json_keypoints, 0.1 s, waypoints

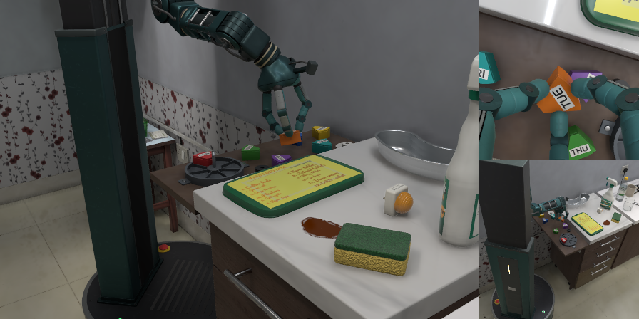R 409 -200 45, 23 -19 -96, -85 -51 -11, 27, tips 0 -20 153, 19 11 152, -21 12 152. Base. Camera 510 -1242 391, -19 91 -37, 98 19 -4
{"arm": {"points": [381.0, -178.1, 159.1, 428.8, -188.4, 47.0, 388.7, -212.3, 42.0], "thumb": [0.0, -19.8, 152.6], "index": [18.8, 10.8, 152.5], "middle": [-20.7, 11.9, 152.1]}, "base": [0.0, 0.0, 0.000]}

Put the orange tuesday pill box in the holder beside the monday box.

{"arm": {"points": [360.2, -173.1, 154.4, 409.2, -192.6, 45.4, 386.3, -215.7, 44.1], "thumb": [0.0, -7.8, 147.6], "index": [4.0, 2.0, 145.4], "middle": [-7.8, 5.0, 146.0]}, "base": [0.2, 0.0, 0.000]}
